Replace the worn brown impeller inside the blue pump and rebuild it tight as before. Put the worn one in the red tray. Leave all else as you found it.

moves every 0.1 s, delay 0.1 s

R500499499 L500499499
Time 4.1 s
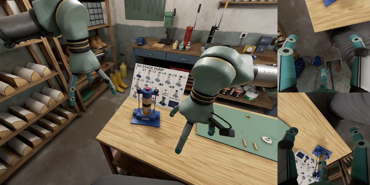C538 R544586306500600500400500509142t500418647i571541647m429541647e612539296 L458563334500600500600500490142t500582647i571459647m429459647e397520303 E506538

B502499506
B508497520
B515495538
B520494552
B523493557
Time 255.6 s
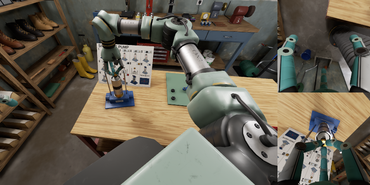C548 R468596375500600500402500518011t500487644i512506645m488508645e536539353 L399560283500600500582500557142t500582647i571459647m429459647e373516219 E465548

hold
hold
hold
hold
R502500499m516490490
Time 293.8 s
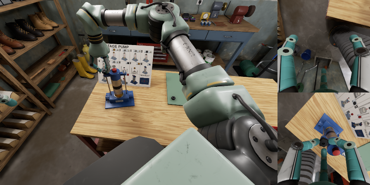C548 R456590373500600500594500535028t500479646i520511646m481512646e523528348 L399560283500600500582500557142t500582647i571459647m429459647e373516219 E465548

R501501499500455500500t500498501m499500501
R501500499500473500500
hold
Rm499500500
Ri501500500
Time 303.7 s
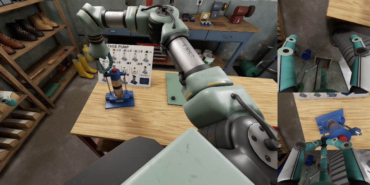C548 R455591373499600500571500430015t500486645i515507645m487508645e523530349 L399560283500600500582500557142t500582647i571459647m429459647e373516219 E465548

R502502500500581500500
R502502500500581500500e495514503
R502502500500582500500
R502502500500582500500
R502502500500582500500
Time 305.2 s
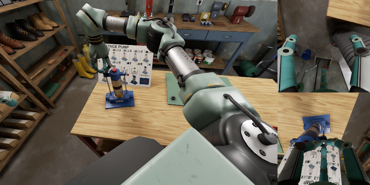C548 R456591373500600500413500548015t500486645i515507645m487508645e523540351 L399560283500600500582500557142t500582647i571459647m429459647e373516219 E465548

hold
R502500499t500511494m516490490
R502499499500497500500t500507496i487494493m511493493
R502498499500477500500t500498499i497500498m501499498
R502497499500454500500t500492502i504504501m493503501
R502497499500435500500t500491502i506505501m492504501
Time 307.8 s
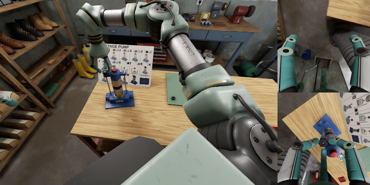C548 R456591373500600500585500553031t500477647i520512647m480512646e522527348 L399560283500600500582500557142t500582647i571459647m429459647e373516219 E465548

R502499499500420500500
R501500499500421501500
R501501499500425500500
R501501499500444500500
hold
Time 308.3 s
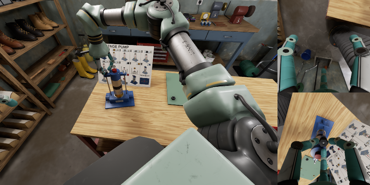C548 R456591373500600500495500600031t500477647i520512647m480512646e522525347 L399560283500600500582500557142t500582647i571459647m429459647e373516219 E465548

hold
hold
hold
hold
R502500498t500505500i497498500m503498500
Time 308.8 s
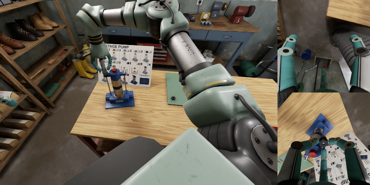C548 R456591373500600500467500594031t500477647i520512647m480512646e522525347 L399560283500600500582500557142t500582647i571459647m429459647e373516219 E465548

R502501498t500506500i496498500m504498500
Rt500506500i496498500m504498500
Rt500500499i496498500m504498500
Rt500502499i499499500m501499500
R501501500500504500500t500508497i492495496m507496496
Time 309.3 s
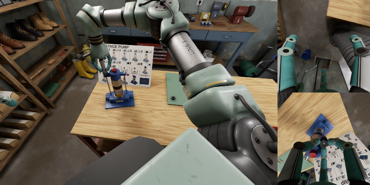C548 R456592373500600500467500594024t500480647i518510647m483510647e522525348 L399560283500600500582500557142t500582647i571459647m429459647e373516219 E465548

R501500499500523500500
R501500499500547500500
R502500499500565500500i493497497m505496498e497510502
R501501500500575500500
R502501500500578500500t500505498
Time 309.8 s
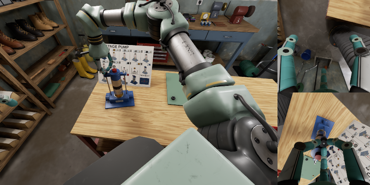C548 R456591373500600500513500599017t500484646i515508646m486509645e522526348 L399560283500600500582500557142t500582647i571459647m429459647e373516219 E465548

R502502499500580500500t500504498i494497497m505496497
R502502499500580500500i493497497m507496497
R502502499500581500500t500504498i492496496m508495496
R502502499500581500500t500505498i491496496m509495496
R502502499500581500500t500506497i489495495m510494495
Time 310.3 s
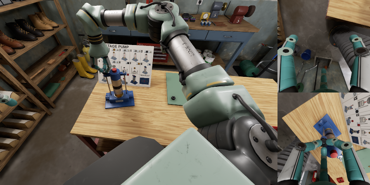C548 R456591373500600500593500537015t500486645i515507645m486509645e522528348 L399560283500600500582500557142t500582647i571459647m429459647e373516219 E465548

R502502499500580500500
R502502499500580500500t500508497i487494494m512493494
R502502499500580500500t500509496i486494493m513492493
R501502499500580500500t500510495i485493492m514492492
R502502499500581500500i484493491m515491491
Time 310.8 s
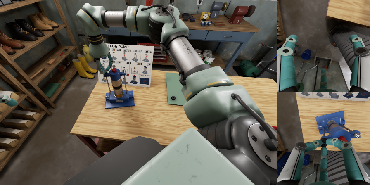C548 R456591373500600500577501436015t500487645i515507645m486509646e523530349 L399560283500600500582500557142t500582647i571459647m429459647e373516219 E465548

R502502499500581500500t500511494i483492490m516490490
R501502499500581500500
R501502499499580500500t500513493i482491489m517489489
R501502499499580500500
R501502499500580500500
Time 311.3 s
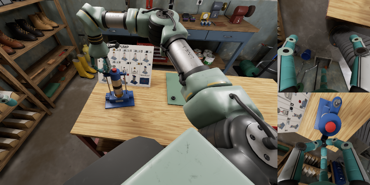C548 R456591373500600500480500402015t500487645i515507645m486509645e523532350 L399560283500600500582500557142t500582647i571459647m429459647e373516219 E465548

R501502499500580500500
R501502499500581500500e495515502
R502502499500581500500
R502502499500581500500
R502502499500580500500
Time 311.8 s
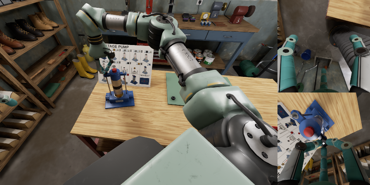C548 R456591373500600500404500471015t500487645i515507645m486509645e523536350 L399560283500600500582500557142t500582647i571459647m429459647e373516219 E465548

R502501499500576500500
R502501499500557500500
hold
hold
hold
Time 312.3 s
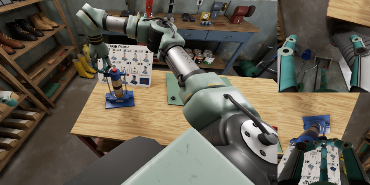C548 R456591373500600500412500547015t500487645i515507645m486509646e523540351 L399560283500600500582500557142t500582647i571459647m429459647e373516219 E465548

hold
hold
R502500499t500512493
R502499499500497500500t500507496i487494493m512493493
R502498499500477500500t500498499i497500498m502498498
R502497499500455500500t500491501i504504501m495503501
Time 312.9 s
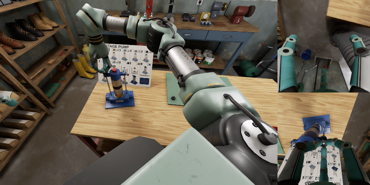C548 R456591373500600500413500549015t500487645i515507645m486509646e523540351 L399560283500600500582500557142t500582647i571459647m429459647e373516219 E465548

R502497499500437500500t500490502i506504501m494504501
R502497499500428500500i507504502m493505502
R501497499500424500500i504502501m496502501
R501498499500423500500i501501500
R500498499500423500500
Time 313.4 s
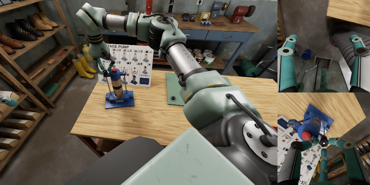C548 R456591373500600500403500475031t500477647i521512647m480512647e523537350 L399560282500600500582500557142t500582647i571459647m429459647e373516219 E465548

R501498499500423500500
R501499499500422500500
R501499499500422500500
R501499499500422500500
R502499499500423500500
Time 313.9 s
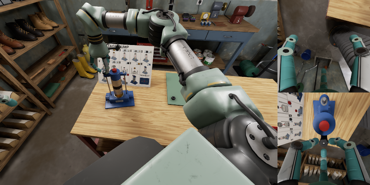C548 R456591373500600500473500404031t500476647i520512646m479512647e523533350 L399560283500600500582500557142t500582647i571459647m429459647e373516219 E465548

R501498499500423500500
R501498499500423500500
R501499499500422500500
R502499499500422500500
R502499499500422500500
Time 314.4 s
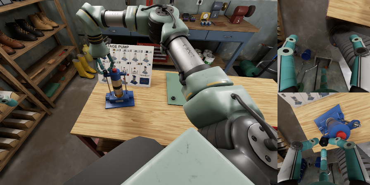C548 R456591373500600500570500428031t500476647i520512646m479512647e523530349 L399560283500600500582500557142t500582647i571459647m429459647e373516219 E465548

R501498499500423500500
R501499499499423500500
R501499499499423500500
R501499499500423500500
R501498499500422501500
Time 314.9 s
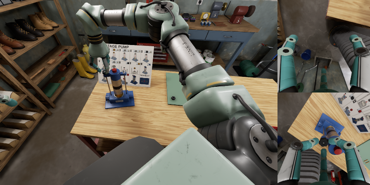C548 R456591373500600500597500524031t500476647i520512646m479512647e522528348 L399560283500600500582500557142t500582647i571459647m429459647e373516219 E465548

R502498498500422500500
R502499499500422500500
R501500499500423500500
R501501499500427500500
R501501499500446500500
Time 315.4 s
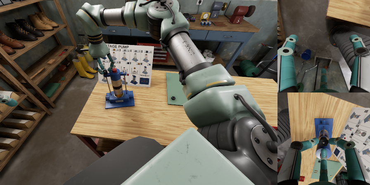C548 R456591373500600500528500596031t500476647i520512646m479512647e522526347 L399560283500600500582500557142t500582647i571459647m429459647e373516219 E465548

R501500499500468500500
hold
hold
hold
hold
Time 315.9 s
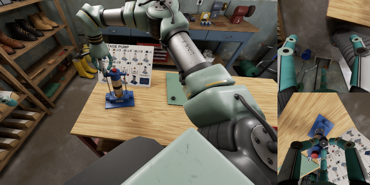C548 R456591373500600500480500598031t500476647i520512646m479512647e522525347 L399560283500600500582500557142t500582647i571459647m429459647e373516219 E465548

R502500498t500505500i497498500m504498500
R502501498
Rt500505500i497498500m505497500
Rt500505500i496498500m505497500
R501500499t500501500i500499500m501499500
R501500499500504500500t500506497i493496497m507496496
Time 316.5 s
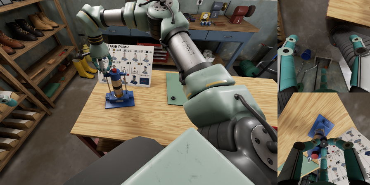C548 R456592373500600500480500598023t500481647i518511647m483510647e522525347 L399560283500600500582500557142t500582647i571459647m429459647e373516219 E465548

R501500499500523500500
R501500499500545500500t500507497i492495497m508495496
R501500499500563500500
R501501499500573500500e498511502
R502501499500577500500t500504499i494497497m507495497
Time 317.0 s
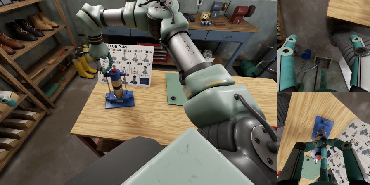C548 R456591373500600500516500599015t500486645i514508645m486509646e522526348 L399560283500600500582500557142t500582647i571459647m429459647e373516219 E465548

R502502499500578500500t500505498i493496496m508494496
R501502499500578500500t500506498i491496496m509493496
R501502499500578500500t500507497i490495495m510493495
R501502499500578500500i489495495m511492494
R501502499500578500500t500508496i488494494m512491493
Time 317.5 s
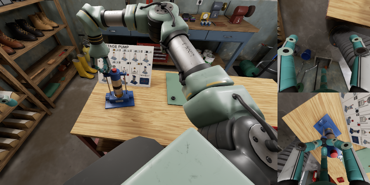C548 R456591373500600500593500537015t500486645i515508646m487509646e522528349 L399560283500600500582500557142t500582647i571459647m429459647e373516219 E465548

R501502499500578500500t500509495i487493493m513491492
R502502499500578500500t500510495i486493492m514490491
R502502499500578500500t500511495i485492492m515490491
R502501499500578500500t500511494i484492491m516489490
R502501499500578500500t500512494i483491490m517488489
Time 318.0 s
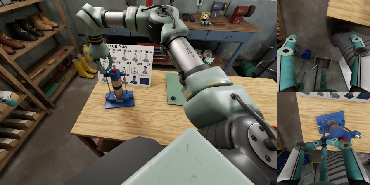C548 R456591373500600500579500438015t500486645i515508646m487509646e523531349 L399560283500600500582500557142t500582647i571459647m429459647e373516219 E465548

R502501499500579500500t500513493i482491489m518488488
R502501499500579500500
R502501499500579500500
R502501499500578500500
R502501499499578500500
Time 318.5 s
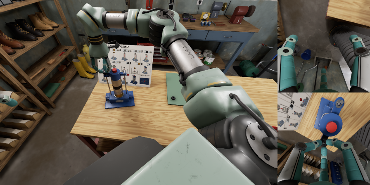C548 R456591373499600501486500401015t500486645i515507645m487509646e524533350 L399560283500600500582500557142t500582647i571459647m429459647e373516219 E465548

R502501499499578500500
R502501499499578500500
R502501499500578500500
R502501499500579500500
R502501499500579500500
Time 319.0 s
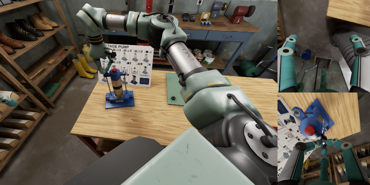C548 R456591373500600501407500462015t500486645i515508645m487509646e523536350 L399560283500600500582500557142t500582647i571459647m429459647e373516219 E465548

R502501499499575500500e494516501
R502501499499555500500
hold
R502501498500514500500
hold
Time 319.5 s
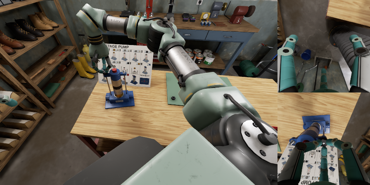C548 R456591373500600500411500546015t500486645i515508646m487509646e523540351 L399560283500600500582500557142t500582647i571459647m429459647e373516219 E465548

hold
hold
hold
R502499499
R502498499499496500500t500508496i487493493m512491492
R502497499500476500500t500498499i498499498m502497498
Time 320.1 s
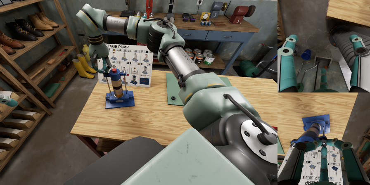C548 R456591373500600501413500550015t500486645i515508646m487509646e523540351 L399560283500600500582500557142t500582647i571459647m429459647e373516219 E465548

R502496498500452500500t500491501i505503501m494502501
R502496498500433500500t500490502i507504501m493503501
R502497499500423500500t500492502i507504502m493504502
R501498499500420500500i503502501m496502501
R501499499500419500500m499501500
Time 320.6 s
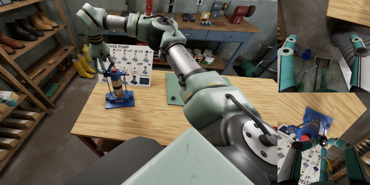C548 R456591373500600500400500492029t500477647i520511646m481511647e523537350 L399560282500600500582500557142t500582647i571459647m429459647e373516219 E465548

R501499499500419500500
R501498499500418500500
R501498499500418500500
R501498499500418500500
R501498499500418500500
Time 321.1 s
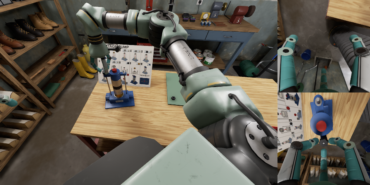C548 R456591373500600500462500408031t500476647i521512647m480512647e523533350 L399560283500600500582500557142t500582647i571459647m429459647e373516219 E465548

R501499499500418500500
R501499499500418500500
R501499499500418500500
R502499499500418500500
R502499499500418500500
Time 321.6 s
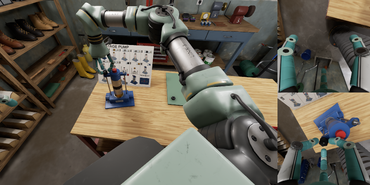C548 R456591373500600500565500424031t500476647i521512647m480512647e523530349 L399560283500600500582500557142t500582647i571459647m429459647e373516219 E465548

R502498499500418501500
R501499499499418500500
R501499499499418500500
R501499499500418500500
R501498499500418501500
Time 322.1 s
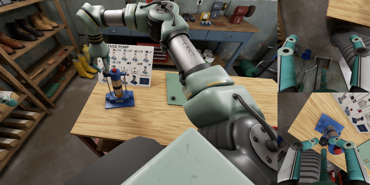C548 R456591373500600500597500524031t500476647i521512647m480512647e522528348 L399560283500600500582500557142t500582647i571459647m429459647e373516219 E465548

R501498499500418501500
R502500499500418500500
R502501499500422500500
R501501498500443500500
R501500499500466500500
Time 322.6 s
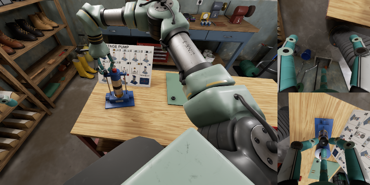C548 R456591373500600500522500597031t500476647i521512647m480512647e522526348 L399560283500600500582500557142t500582647i571459647m429459647e373516219 E465548

hold
R501499499
hold
hold
R501500499500516500500t500505500i496498500m504498500
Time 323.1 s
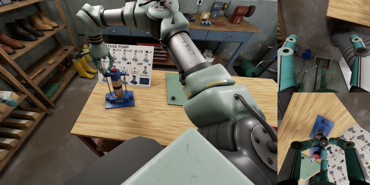C548 R456591373500600500493500600031t500476647i521512647m480512647e522526347 L399560283500600500582500557142t500582647i571459647m429459647e373516219 E465548

R501501499500530500500i495497500m504497500
R501501499500530500500t500506500i495497500m504497500
Rt500506500i495497500m505497500
R502500499t500501500i499500500m505497500
R502500499500507500500t500506497i492496496m507495496
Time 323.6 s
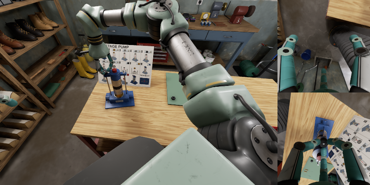C548 R456592373500600500519500598021t500482647i517509647m483510647e522526348 L399560283500600500582500557142t500582647i571459647m429459647e373516219 E465548

R502500499500524500500i491496495
R502501499500545500500
R502501498500562500500t500504499i492496497m507496497
R502501498500571500500t500505498i491496496m508495496e498510502
R501501498500574500500i490495496m509494496
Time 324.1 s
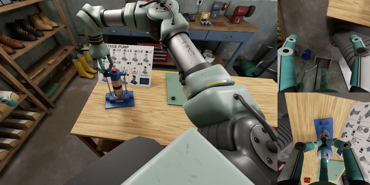C548 R456591373500600500555500584015t500486645i514507646m486508646e522527348 L399560283500600500582500557142t500582647i571459647m429459647e373516219 E465548

R501501498500576500500t500506498i488495495m510494495
R501501499500576500500t500507497i487494494m511493494
R501501499500576500500t500508496i486494493m512492493
R501501499499576500500i485493492m513492492
R501501499500576500500t500509495i484492491m515491491
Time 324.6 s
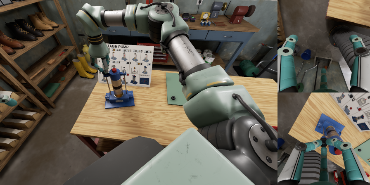C548 R456591373500600500600500498015t500486646i514507646m486509646e522529349 L399560283500600500582500557142t500582647i571459647m429459647e373516219 E465548

R501501499500576500500
R501501499500576500500t500511494i482491490m517490490
R501501499500576500500
R501501499500576500500t500513493i480490488m518489488
R501501499500577500500m519488488
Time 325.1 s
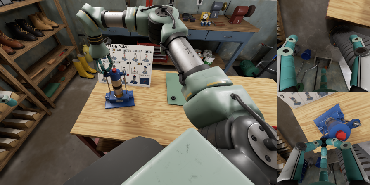C548 R456591373500600500551500414015t500486645i515507646m486509646e522531349 L399560283500600500582500557142t500582647i571459647m429459647e373516219 E465548

R501501500500577501500
R501501500500576501500
R502501500500576500500e498514502
R502501500500576500500
R502501500500577500500
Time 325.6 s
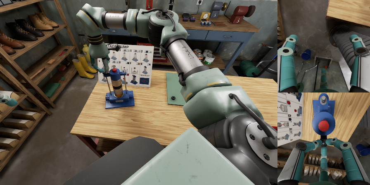C548 R456591373500600500453500412015t500486645i515506646m487509646e523533350 L399560283500600500582500557142t500582647i571459647m429459647e373516219 E465548

R502501499501577500500
R502501499500576500500
R502501499500576500500
R502501499500572500500
R502500499500554500500
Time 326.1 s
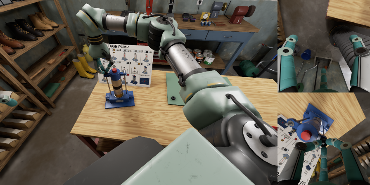C548 R456591373500600500400500494015t500486645i515506646m487508646e523538350 L399560283500600500582500557142t500582647i571459647m429459647e373516219 E465548

hold
hold
hold
hold
hold
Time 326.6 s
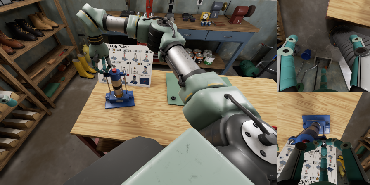C548 R456591373500600500408500539015t500486645i515506646m487509646e523539351 L399560283500600500582500557142t500582647i571459647m429459647e373516219 E465548

hold
Rt500507496i486494492m512492492
Rt500496499i498501497m501499497
Rt500489501i507506500m492504500
Rt500487502i508507501m491505501
R502499499i508506502m491505502
Rt500496501m496502501
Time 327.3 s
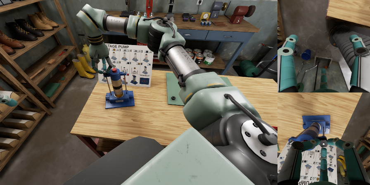C548 R456592373500600500408500540028t500477646i519511646m482511646e523540351 L399560282500600500582500557142t500582647i571459647m429459647e373516219 E465548

Ri501501500
hold
hold
R501486499500499500500t500493500i505503500m495503500
R502473499500497500500t500492500
R504460499500493500500t500495500i504502500m496502500
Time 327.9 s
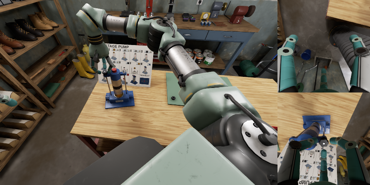C548 R456590373500600500408500539041t500470647i524514646m476514647e523539350 L399560283500600500582500557142t500582647i571459647m429459647e373516219 E465548

R508456498500489500500t500499500
R514461499500487500500t500501500
R521469499500487500500t500501500
R530482499500486500500
R538493500500484500500
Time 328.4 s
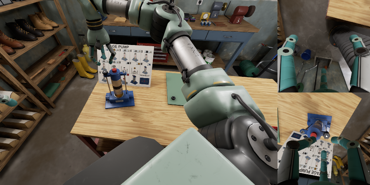C548 R460576373500600500403500526047t500468647i527516646m473516647e525529349 L399560283500600500582500557142t500582647i571459647m429459647e373516219 E465548

R548505500500480500500
R557514500500475500500
R567521500500469500500
R574526500500463500500
R579528500500459500500
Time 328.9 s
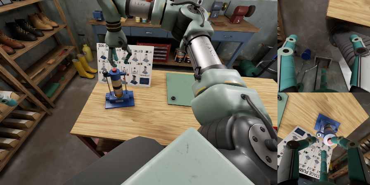C548 R480580373500600501400500494047t500468647i527516646m473516647e544530352 L399560283500600500582500557142t500582647i571459647m429459647e373516219 E465548

R580529500499457499500
R581529499499455499500
R580529499499454499500
R580529499500454500500
R579529499500454500500
